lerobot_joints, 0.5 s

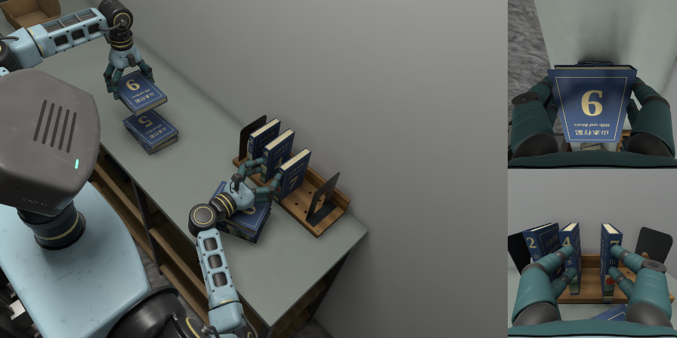R joints 20 7 -63 96 115 65 -10, 540 28 930, 100 0 0, 0 -100 0, 50, tips 18 -33 131, 19 33 130, -19 33 131, -19 -32 131. L joints 114 82 -112 86 -87 92 2, 441 513 970, 0 0 -100, 100 -4 0, 99, tips 19 57 132, 19 -58 132, -19 -58 132, -19 58 132. Torso joints 675. Base. Camera 34 -370 1748, 47 41 -78, 72 -69 7
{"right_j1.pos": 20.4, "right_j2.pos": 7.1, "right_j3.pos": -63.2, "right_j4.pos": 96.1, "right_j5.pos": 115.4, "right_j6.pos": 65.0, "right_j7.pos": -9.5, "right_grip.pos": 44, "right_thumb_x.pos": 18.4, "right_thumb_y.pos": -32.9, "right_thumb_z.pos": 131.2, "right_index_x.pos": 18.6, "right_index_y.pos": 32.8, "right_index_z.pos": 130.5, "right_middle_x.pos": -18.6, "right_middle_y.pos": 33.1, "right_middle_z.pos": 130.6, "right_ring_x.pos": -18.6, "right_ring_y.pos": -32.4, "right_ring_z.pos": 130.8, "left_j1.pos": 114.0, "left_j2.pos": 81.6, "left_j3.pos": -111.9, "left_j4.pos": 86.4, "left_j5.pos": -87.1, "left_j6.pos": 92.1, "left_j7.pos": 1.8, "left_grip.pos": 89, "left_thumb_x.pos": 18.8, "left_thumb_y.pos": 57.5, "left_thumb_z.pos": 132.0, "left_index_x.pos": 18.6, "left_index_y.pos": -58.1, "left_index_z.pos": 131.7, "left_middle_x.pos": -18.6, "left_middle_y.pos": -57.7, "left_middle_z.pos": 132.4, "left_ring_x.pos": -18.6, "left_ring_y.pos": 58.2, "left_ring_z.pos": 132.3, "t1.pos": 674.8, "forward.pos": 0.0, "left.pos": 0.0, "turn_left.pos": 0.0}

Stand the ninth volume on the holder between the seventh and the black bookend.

{"right_j1.pos": 23.0, "right_j2.pos": 6.4, "right_j3.pos": -62.6, "right_j4.pos": 93.0, "right_j5.pos": 117.2, "right_j6.pos": 63.7, "right_j7.pos": -8.6, "right_grip.pos": 44, "right_thumb_x.pos": 18.4, "right_thumb_y.pos": -32.9, "right_thumb_z.pos": 131.2, "right_index_x.pos": 18.6, "right_index_y.pos": 32.8, "right_index_z.pos": 131.5, "right_middle_x.pos": -18.6, "right_middle_y.pos": 33.2, "right_middle_z.pos": 131.6, "right_ring_x.pos": -18.6, "right_ring_y.pos": -33.3, "right_ring_z.pos": 130.6, "left_j1.pos": 125.4, "left_j2.pos": 74.9, "left_j3.pos": -106.6, "left_j4.pos": 78.4, "left_j5.pos": -84.8, "left_j6.pos": 109.3, "left_j7.pos": -45.3, "left_grip.pos": 76, "left_thumb_x.pos": 18.7, "left_thumb_y.pos": 22.9, "left_thumb_z.pos": 133.2, "left_index_x.pos": 18.6, "left_index_y.pos": -3.5, "left_index_z.pos": 127.7, "left_middle_x.pos": -18.6, "left_middle_y.pos": -4.4, "left_middle_z.pos": 129.0, "left_ring_x.pos": -18.6, "left_ring_y.pos": 2.8, "left_ring_z.pos": 128.2, "t1.pos": 674.8, "forward.pos": -0.2, "left.pos": 0.1, "turn_left.pos": 0.0}
